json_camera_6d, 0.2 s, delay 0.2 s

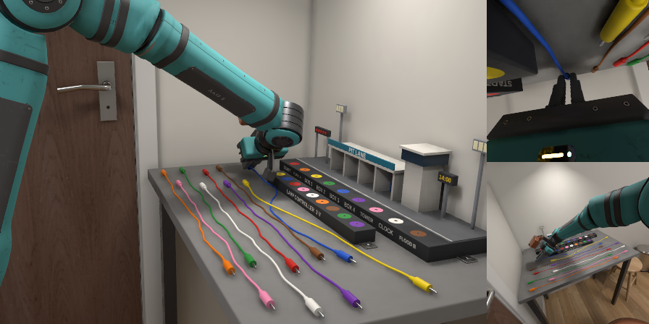R 15 4 1237, -33 39 86, -92 9 -39, 10. Camera 342, 1 -97 -25
{"arm": {"position": [0.015, 0.004, 1.237], "rotation": [0.222, 0.919, -0.326, -0.919, 0.086, -0.386], "gripper": 0.010}}

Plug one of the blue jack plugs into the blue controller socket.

{"arm": {"position": [0.032, -0.044, 1.183], "rotation": [0.524, 0.579, -0.625, -0.819, 0.140, -0.557], "gripper": 0.000}}
